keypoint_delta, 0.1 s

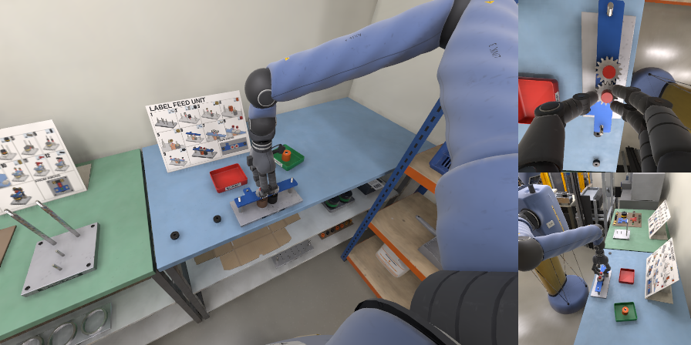R 7 558 504, 0 100 0, 44 0 -90, 21, tips 0 -22 176, 15 21 178, -15 21 178. Base. Camera 674, 0 70 72, 100 0 0

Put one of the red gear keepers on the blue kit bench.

R500500500504500491495500509t500504500i500495500m500495500 B500500500
